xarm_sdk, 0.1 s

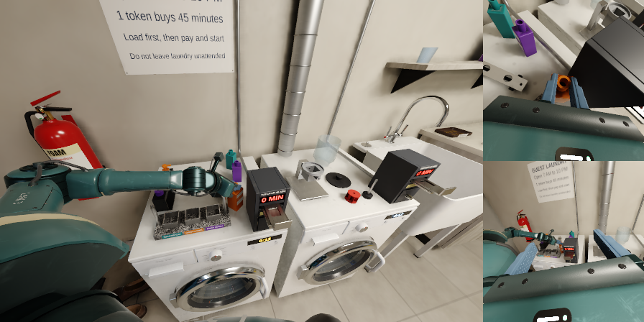R 250 -241 536, 59 80 -7, 81 -59 6, 110. L 514 253 166, 74 -21 -64, -27 -96 0, 23. Base. Head 25 34. Camera 110 38 592, 75 35 -57, 42 -91 0
right.set_servo_cartesian([250.4, -241.0, 536.4, 138.3, -84.6, 95.5])
right.set_gripper_position(850)
left.set_servo_cartesian([513.8, 253.3, 165.9, -179.7, -50.3, -15.9])
left.set_gripper_position(180)
base.move(0.0, 0.0, 0.0)
head.move(24.9, 34.4)

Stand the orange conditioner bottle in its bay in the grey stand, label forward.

right.set_servo_cartesian([249.9, -241.2, 536.2, 138.0, -84.6, 95.8])
left.set_servo_cartesian([515.8, 258.2, 168.9, -179.7, -50.3, -16.7])
left.set_gripper_position(95)
base.move(-0.1, -0.1, 0.0)
head.move(24.8, 34.4)
